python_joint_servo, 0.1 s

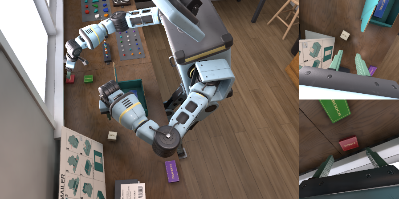R joints 91 22 -81 50 63 -67 -134, 693 -243 89, 32 -6 -95, 23 97 2, 91. L joints 108 50 -86 110 91 -94 -30, 456 234 246, 0 0 -100, -100 0 0, 36. Torso joints 470. Base. Camera 433 839 1252, -13 -55 -82, -98 19 3
right.servo_j([1.586, 0.381, -1.416, 0.880, 1.106, -1.175, -2.347])
right.gripper.move(0.091)
left.servo_j([1.888, 0.864, -1.495, 1.918, 1.594, -1.643, -0.518])
left.gripper.move(0.036)
torso.move(0.470)
base.move(0.000, 0.000, 0.000)

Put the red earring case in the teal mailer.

right.servo_j([1.577, 0.329, -1.408, 0.756, 1.122, -1.103, -2.503])
left.servo_j([1.888, 0.865, -1.495, 1.923, 1.591, -1.642, -0.513])
